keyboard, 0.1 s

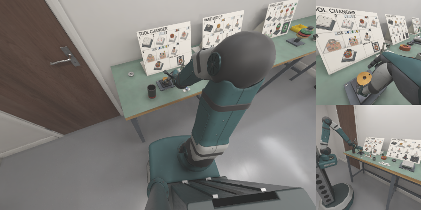R 66 557 569, -54 76 37, 56 -1 83, 45, tips 15 5 125, 15 87 126, 6 44 74. Base. Camera 1483, 0 85 52, 100 0 0

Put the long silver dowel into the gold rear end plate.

> r7
